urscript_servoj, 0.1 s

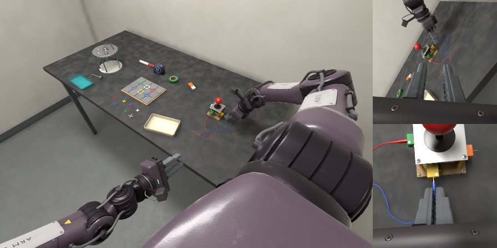R joints 4 79 -46 55 -20 25 -111, 388 -687 31, 49 4 -87, 9 -100 1, 3. L joints 72 5 -126 91 22 -1 -170, 337 -273 183, 0 -97 -26, -47 23 -85, 22. Torso joints 828. Camera 106 -62 736, 44 -48 -76, -74 -67 0
servoj([0.0721, 1.3785, -0.8027, 0.9570, -0.3481, 0.4439, -1.9349]) # right
rq_move(248) # right
servoj([1.2645, 0.0814, -2.1944, 1.5839, 0.3767, -0.0088, -2.9703]) # left
rq_move(205) # left
set_torso([0.828])

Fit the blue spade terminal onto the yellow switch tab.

servoj([0.1165, 1.3578, -0.8087, 0.9331, -0.3772, 0.4390, -1.9618]) # right
rq_move(255) # right
servoj([1.2638, 0.0813, -2.1938, 1.5793, 0.3761, -0.0052, -2.9679]) # left
